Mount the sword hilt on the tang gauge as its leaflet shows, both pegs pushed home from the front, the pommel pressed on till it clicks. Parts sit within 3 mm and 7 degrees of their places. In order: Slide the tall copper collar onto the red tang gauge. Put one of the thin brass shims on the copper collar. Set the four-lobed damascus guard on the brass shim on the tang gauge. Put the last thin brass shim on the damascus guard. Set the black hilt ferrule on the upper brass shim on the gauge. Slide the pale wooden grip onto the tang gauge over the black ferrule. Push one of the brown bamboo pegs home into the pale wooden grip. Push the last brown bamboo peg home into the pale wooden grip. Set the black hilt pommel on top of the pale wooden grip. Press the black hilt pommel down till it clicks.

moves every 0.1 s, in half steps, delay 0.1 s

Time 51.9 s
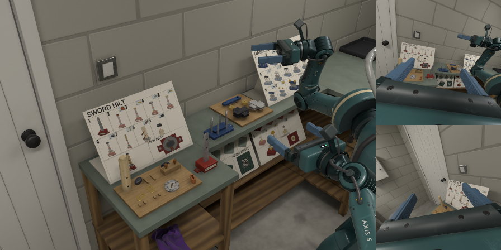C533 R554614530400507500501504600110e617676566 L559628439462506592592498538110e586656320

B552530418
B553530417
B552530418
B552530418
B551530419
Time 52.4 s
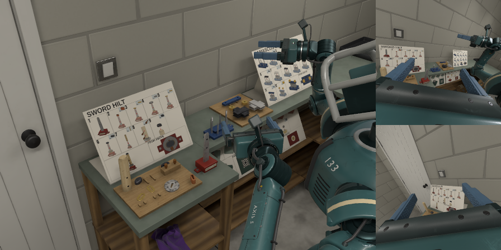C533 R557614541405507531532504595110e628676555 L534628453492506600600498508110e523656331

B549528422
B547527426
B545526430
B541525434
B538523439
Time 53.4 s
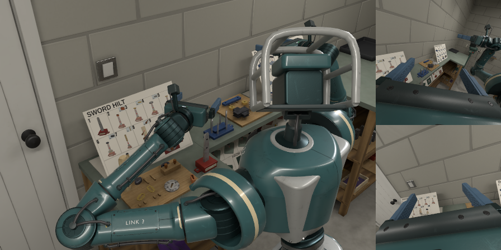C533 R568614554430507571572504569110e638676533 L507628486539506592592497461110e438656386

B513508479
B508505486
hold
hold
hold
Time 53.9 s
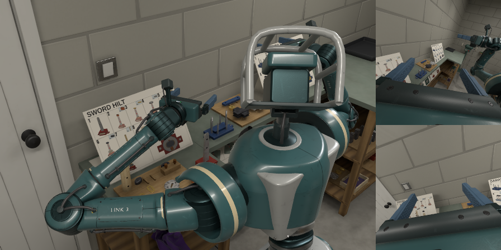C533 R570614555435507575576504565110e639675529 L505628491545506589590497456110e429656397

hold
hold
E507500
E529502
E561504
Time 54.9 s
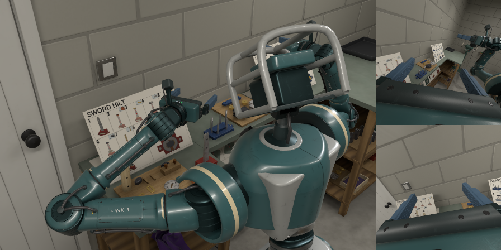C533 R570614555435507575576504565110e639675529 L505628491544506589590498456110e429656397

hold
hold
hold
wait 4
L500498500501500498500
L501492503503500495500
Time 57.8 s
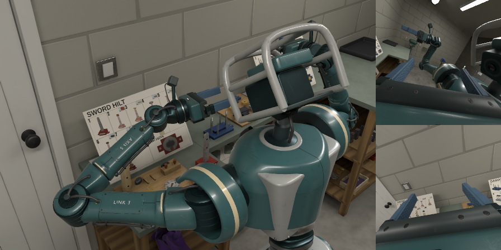C533 R570614555435507575576504565110e639676529 L528626478594491534531475408110e430659408

L482624515451498548500e500502512
L465626521450488550500e504498516
L448624526452478551500e504502516
L435618529454468552500e502500513
L422608531456460548500e504500516
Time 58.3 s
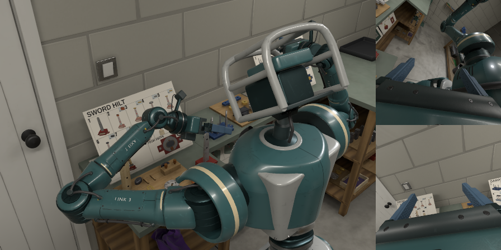C533 R570614555435507575576504565110e639676529 L521660483584546530551454427110e430660411

L412594532460454546500e502498513
L407580529466450543500e504500514
L404566526471448541500e504500514
L406556522478446538500e504500514
L408542519483446534500e503500511
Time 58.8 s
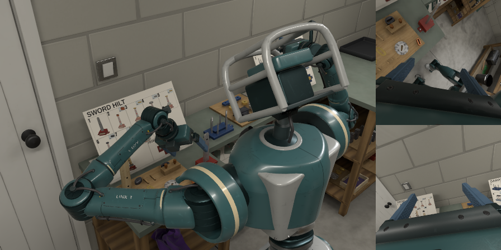C533 R570614555435507575576504565110e639676529 L497684490542585533590465475110e431661415

L416530514487450530500e502498508
L425520510492454526500e502498508
L433514508496458523500e501502505
L444508505498464520500e504504509
L457504503498472515500e501502505
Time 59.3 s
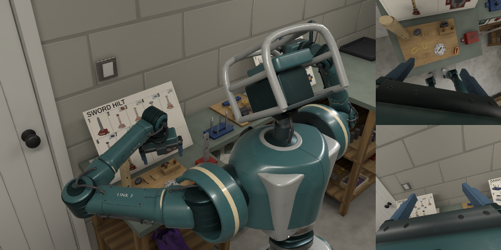C533 R570614555435507575576504565110e639676529 L475692494502594533597490522110e432661417

L468502500498480511500e501498505
L479502500499486509500e501498505
L488502500500492504500
hold
hold
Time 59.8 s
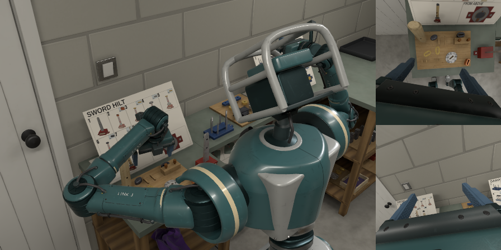C533 R570614555435507575576504565110e639675529 L467693494487594531592500539110e432661418

hold
L511510509502516501500
L525522517502532501500
L528526519502536501500
L527524520502536501500
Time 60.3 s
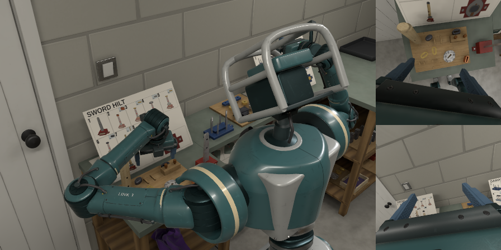C533 R570614555435507575576504565110e639676529 L470696496491594534597500525110e432662418

L528526519500538500500
L528526519501538498460
L528526519503538499460
L528526519502536501460
L528526519502536501460
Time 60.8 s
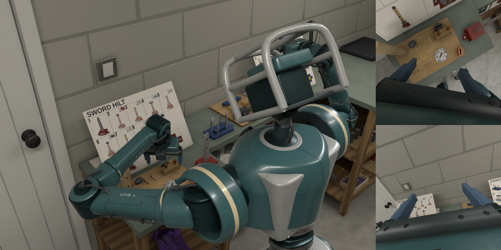C533 R570614555435507575576504565110e639676529 L477703502504593535599500490096e434666421

L527526518503536499464
L528526516501536498500
L528526516501536498500
L529524517503536499500
L528526516502538501500
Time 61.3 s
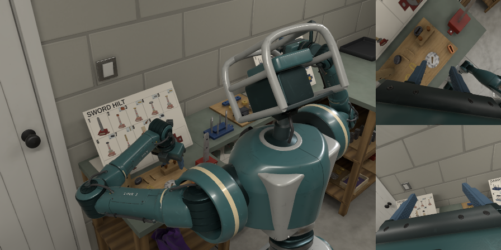C533 R570614555435507575576504565110e639676529 L485710507516593533590500457055e436670425

L528526516500538500500
L527526518501536498500
L528526516503536499500
L526526515503536499500
L526526515501536498500
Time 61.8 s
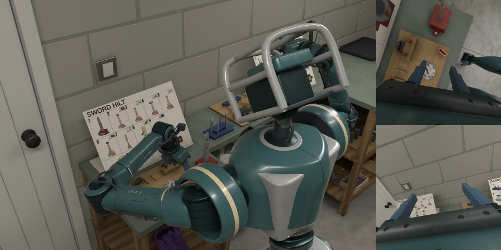C533 R570614555435507575576504565110e639676529 L493718511527593526569500428055e440674431

L526526515500536500500
L526526515500538500500
L526524515501538498500
L526526515503536499500
L524524514502532501500
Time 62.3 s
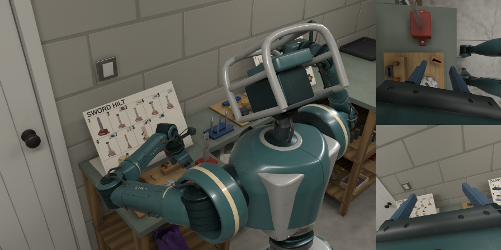C533 R570614555435507575576504565110e639676529 L500725515536592515540500408055e446677439

L516514509500520500500
hold
hold
hold
L499520502
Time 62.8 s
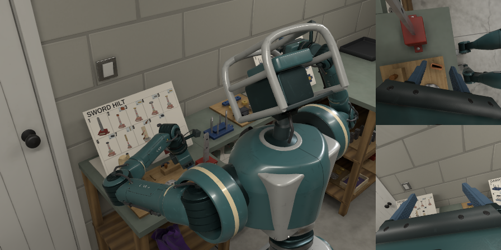C533 R570614554435507575576504565110e639676529 L502727517538592511528500404055e450678443

L497536501
L498536499
L500528500
L502522501
L500514500
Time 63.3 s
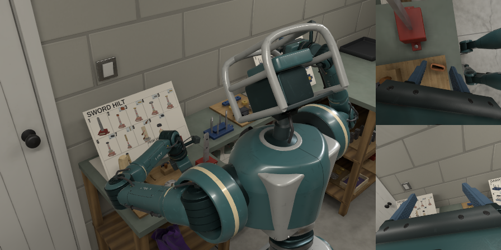C533 R570614555435507575576504565110e639676529 L502735517538592511528500404055e451681442

L500506500
hold
hold
L500500500500500500460
L500500500500500500460
L500500500500500500460
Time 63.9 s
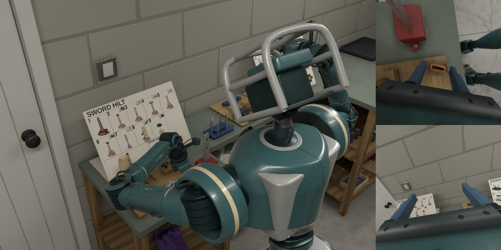C533 R570614555435507575576504565110e639676529 L502736517538592511528500404050e451682442

L500500500500500500460
hold
hold
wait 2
L499484502500498500500
L499468502500492500500
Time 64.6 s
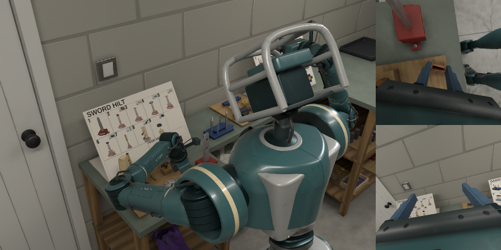C533 R570614555435507575576504565110e639676529 L502736517538592511528500404034e451682442

L501462503500480500500
L503466506500470500500
L504468509500466500500
L506470510500464500500
L507470511501464498500
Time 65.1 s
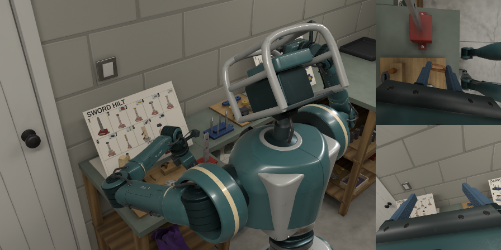C533 R570614555435507575576504565110e639676529 L503728518534592519547500412034e449678442

L509470512501464498500
L509470512500464500500
L509468512500464500500
L507468511500464500500
L507470511498464499500
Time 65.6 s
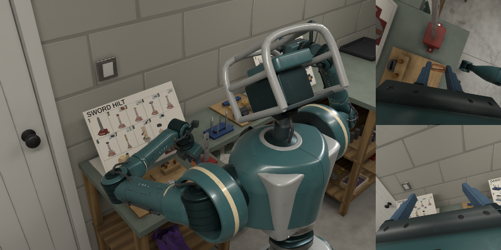C533 R570614555435507575576504565110e639676529 L505719522526592530575501433034e449675443

L507472511498466499500
L509472512500466500500
L509472512500464500500
L509470512500464500500
L508470514500464500500
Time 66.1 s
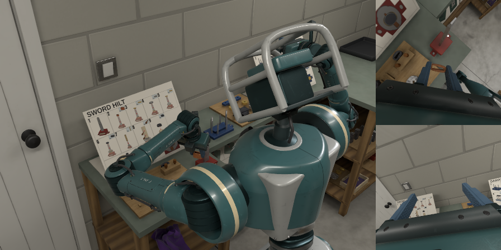C533 R570614555435507575576504565110e639676529 L507711525515592536593500462034e451672448

L511472513500464500500
L511474513500464500500
L510474515500464500500
L512476516500464500500
L514478515500464500500
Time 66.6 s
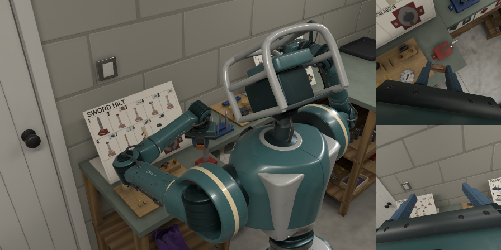C533 R570614555435507575576504565110e639676529 L510704529502592539600500496034e457668455

L514478515500464500500
L516478516500464500500
L515480518500464500500
L515482518500466500500
L518484517500466500500
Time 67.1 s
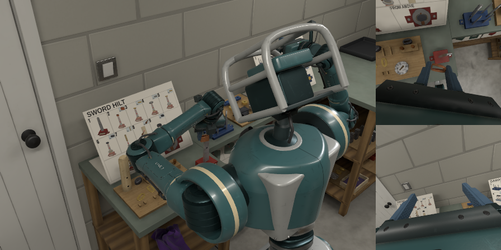C533 R570614555435507575576504565110e639676529 L514698533488592537595500530034e466664463

L519484518502464501500
L519486518502464501500e546474524
L518488517500466500500e544464523
L510494510500480500500e525476512
L505498503500494500500e510490506
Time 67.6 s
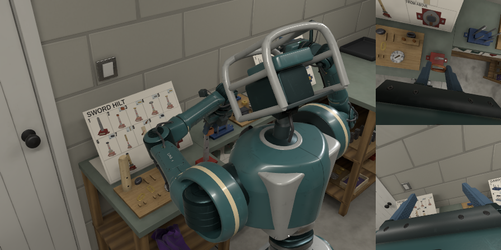C533 R570614555435507575576504565110e638676529 L519694538476592532580500560034e478657469

hold
hold
L489498515
L481500526
L482506524
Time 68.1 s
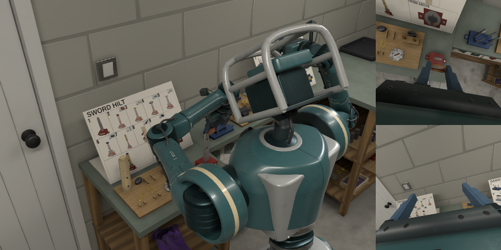C533 R570614554435507575576504565110e639675529 L518694540475592531579500562034e480656470

L489512515500500500500
L496516507
L499516502
L500514500
L500520500
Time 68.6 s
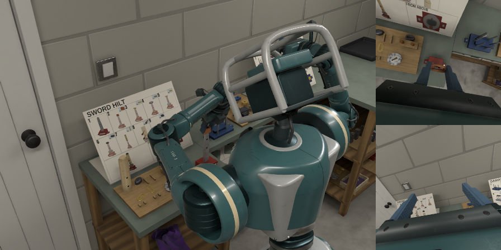C533 R570614555435507575576504565110e639675529 L516697543476592531579500562034e480657470

L501542498
L500568500
L500584500
L500592500
L501588498
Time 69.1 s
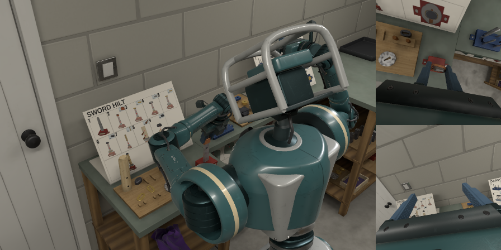C533 R570614555435507575576504565110e639675529 L516711543475592530578500562034e480664469

L501580498
L500564500
L500544500500500500514
L500522500
hold
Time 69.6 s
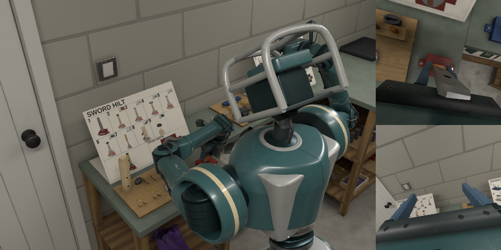C533 R570614555435507575576504565110e639675529 L515731543475592531578500562038e483673468

hold
hold
hold
R479522516497500498500 L505470487
R457546535492502493460 L508442470
R443562543491502492460 L485446445
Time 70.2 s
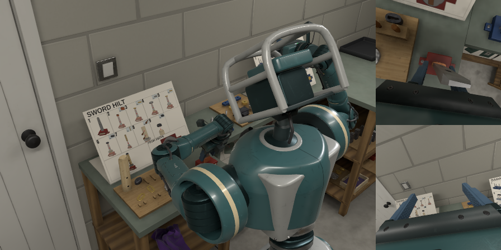C533 R567617557435510575576505565110e639676529 L517727541475592531579500562048e482673468

R437568545489502491460 L459462423
R430572541490500490460 L444474412
R429572535490500490460 L442478409
R427572527487502490460e479484520 L440480408
R424572519487502490465e452504530 L441482410e425504434
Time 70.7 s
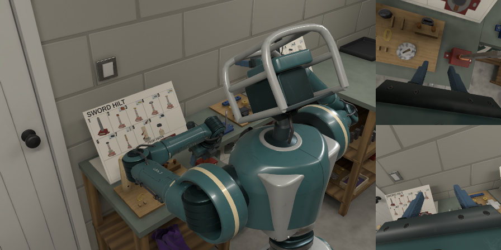C533 R549637568438523574577504563068e639675529 L505718520475592532579500562048e461670458

R421572509489502491500 L438482411
R419572504489502491500 L438482411
R417568496489502491500 L435480414
R418568490490500490500 L431482416
R420570486488500489500 L426480420
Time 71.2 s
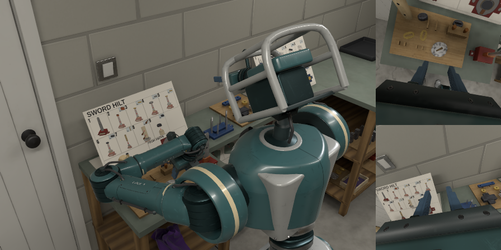C533 R527656569441536572579504562038e620681537 L488712496475592531579500562048e442669438

R421570480487502490500 L420480426
R423568474489502491500 L416480433498500499500
R424568468489502491500 L413480438
R425566461489502491500e435502501 L411480442e481468378
R428564456489500491500e447476511 L409480445
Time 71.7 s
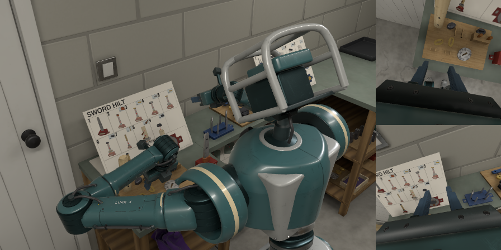C533 R505675562446550568580503560038e598689537 L466707477476592531579500562048e430664407

R431564451489500491500e446468513 L406480448
R432564447487502490500e441468510 L406480448
R435562444487502490500e436466507 L406480450
R436562442487500490500e433464503 L408480451
R438564439487500490500e432466498 L419484456
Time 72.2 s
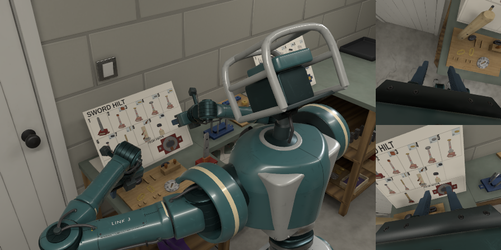C533 R487692548453561563581502559038e582681540 L441701462476592531579500562048e432656376

R439564437489500491500e429464491 L435486465
R445564436489502491500e428470484 L465492480
R450564434487502490500e431480476 L490496494
R452566431487500490500e431494467
R454568427489500491500e436512458
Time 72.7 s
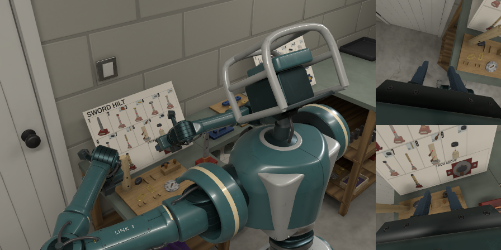C533 R471710530460572557582501557038e562673536 L430699456476592531579500562048e436654365

R457568427489500491500 L500502500
R461566427487500490500
R467556437488502493500e452508456
R472544452491502495500e460496465
R484524472
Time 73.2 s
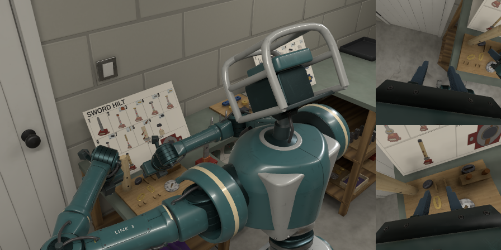C533 R461727512466580550583500556038e546677523 L430699456476592531579500562048e436654365

hold
hold
hold
R500512500
R501524498500498500500
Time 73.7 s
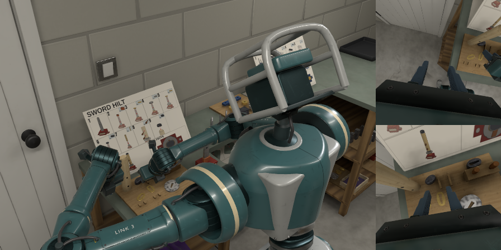C533 R460729509467581549583500556038e543677520 L430699456476592531579500562048e436654365

R502530497
R502528497
R502524497
R501518498
R500516500
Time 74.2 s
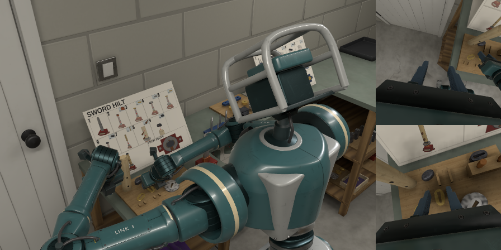C533 R460737508467581548582500557038e543681519 L430699456476592531579500562048e436654365

R499514502
R500510500
hold
hold
R500506500498500499462
hold
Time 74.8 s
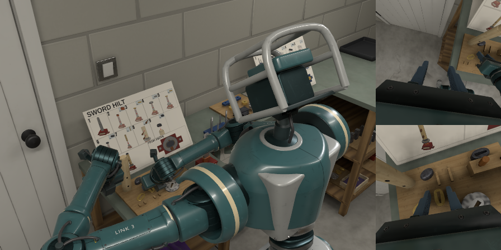C533 R460738508466581549582500557038e543682519 L430699456476592531579500562048e436654365

hold
hold
hold
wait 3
R500486500498496499500
R501464503498490499500
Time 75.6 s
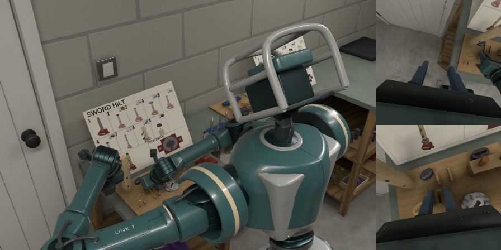C533 R460738508467581548582500557024e543682519 L430699456476592531579500562048e436654365

R511448518500478500500
R524446530500468500500
R533450540500462500500
R534454541500462500500
R536456542500462500500
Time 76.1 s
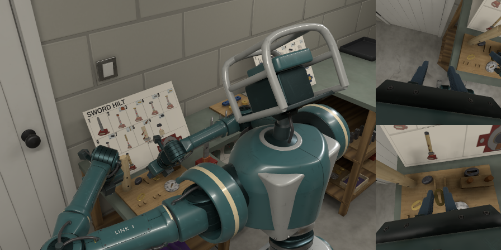C533 R465726514457581539567500574024e553675531 L430699456476592531579500562048e436654365

R537456544500462500500
R537456544500462500500
R538456543500462500500
R539456544500462500500e576460528
R539458544500462500500
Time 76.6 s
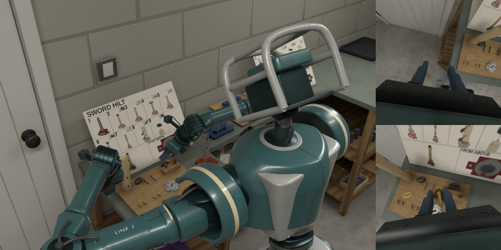C533 R475714526445581521537500593024e575666543 L430699456476592531579500562048e436654365

R539458544500462500500
R540458542501462498500
R543460541501462498500
R549462540500460500500
R554466534500460500500
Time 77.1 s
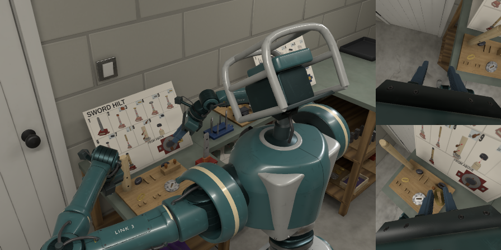C533 R486703537441581501502500600024e593657547 L430699456476592531579500562048e436654365

R561470531500460500500
R568478523500462500500
R572486516501462498500
R575494511501460498500
R576500505498460499500
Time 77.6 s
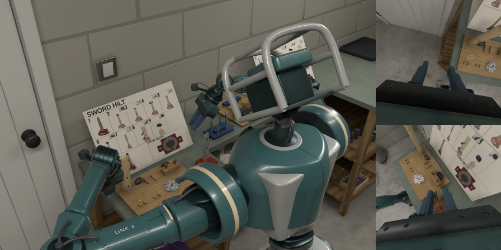C533 R503695545444581480466500594024e608656546 L430699456476592531579500562048e436654365

R574504499498464499500
R567506497501468498500
R541506496501480498500
R513502498500492500500
hold
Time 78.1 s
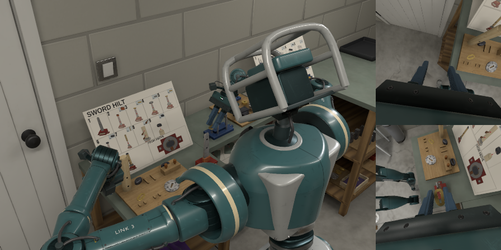C533 R521696545453581464440500580024e619657543 L430699456476592531579500562048e436654365

hold
R480500486
R464500474
R464506474
R475512483500502500500
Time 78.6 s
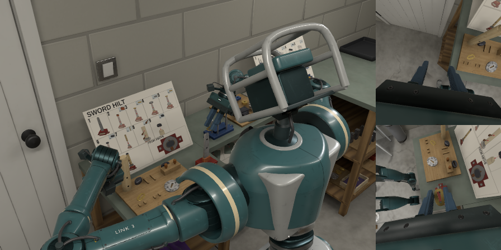C533 R517696543454581464439500579024e616658544 L430699456476592531579500562048e436654365

R489516491
R498516496e497498501
R500516500
R499520502
R502538501
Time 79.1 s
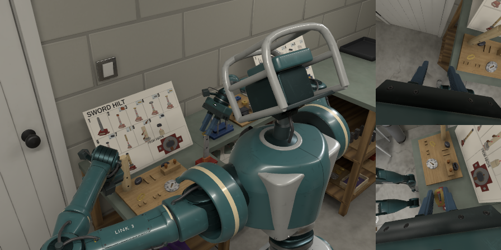C533 R514700540453581464439500580024e613658545 L430699456476592531579500562048e436653365

R502558501
R499574502
R500580500
R500576500
R499568502
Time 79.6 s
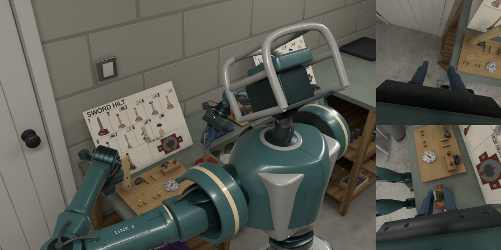C533 R514716540453581464439500580024e613665544 L430699456476592531579500562048e436654365

R501552503503500499500
R501536503503500499514
R502520501
R500506500
hold
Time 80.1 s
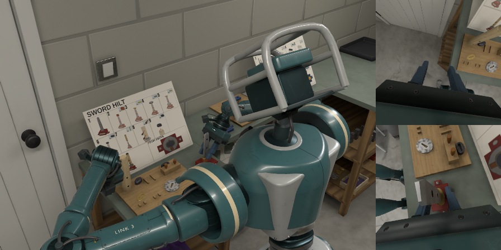C533 R514728540454581464439500579038e612669543 L430699456476592531579500562048e436654365

hold
hold
R515474511500504500500
R524448518501510498540
R503430502502520497540
R474422478502528497540e498460508
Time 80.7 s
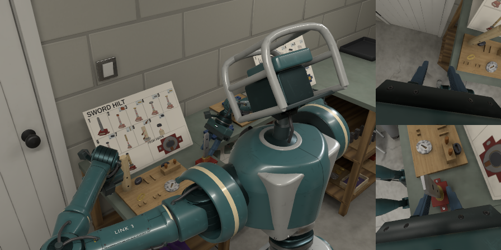C533 R517723543453581467442500582038e615667543 L430699456476592531579500562048e436653365

R453426461503532495540
R444436454501534494540
R437452445501534494532
R431470439501534494500
R429498438501534494500
